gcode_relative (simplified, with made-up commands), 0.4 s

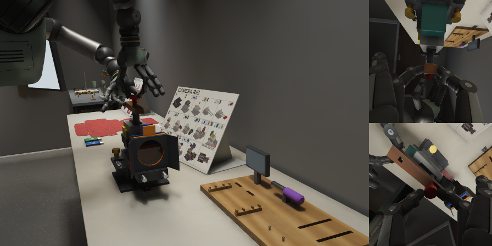R 391 -32 279, 0 0 -100, 62 -78 0, 22, tips 0 -21 145, 23 89 140, 0 19 146, -23 90 139. L 410 76 237, -16 -87 -46, 98 -18 0, 19, tips 0 19 144, 23 -89 140, 0 -17 146, -23 -78 145. Base. Camera -4 -1038 406, 48 85 -21, 86 -50 -5

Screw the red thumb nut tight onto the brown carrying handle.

T1 G91 G1 X-0.2 Y0.1 Z-0.2 A-0.3 B0.0 C-48.2 S7.4
T1 M100 (index) 0.0 -4.5 2.4
T1 M100 (ring) 0.0 -1.6 1.7
T2 G91 G1 X0.0 Y0.0 Z0.0 A0.0 B0.0 C0.0 S3.8
